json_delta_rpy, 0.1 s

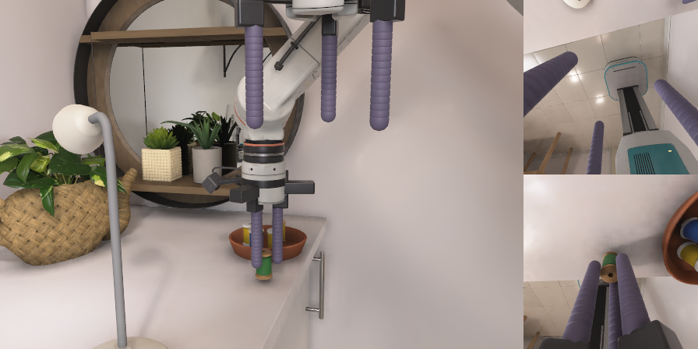R 628 -145 41, 0 1 -100, 70 -72 0, 27. L 509 83 281, 0 0 -100, 0 -100 0, 116. Camera 443 550 307, 26 -95 -18, -97 -26 -1

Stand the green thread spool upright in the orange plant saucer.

{"right": {"position": {"x": -0.5, "y": -11.4, "z": 11.3}, "rotation": {"roll": 0.0, "pitch": -0.1, "yaw": -0.5}, "grip": 0.14}}
